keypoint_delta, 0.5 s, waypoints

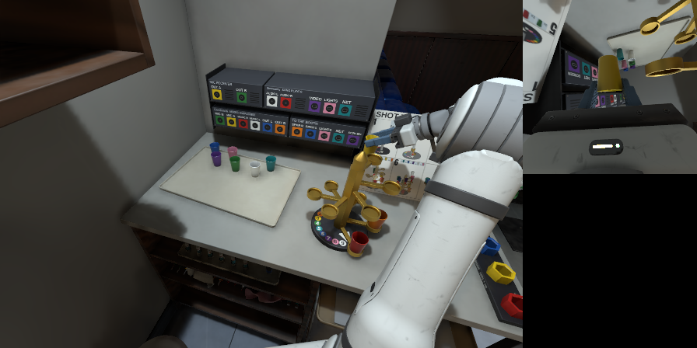R 340 374 624, -65 57 50, -61 0 -79, 42. Base. Head -6 39. Camera 621, 0 63 77, 100 0 0

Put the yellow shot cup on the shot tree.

R538580490438500427490500413 B500500500
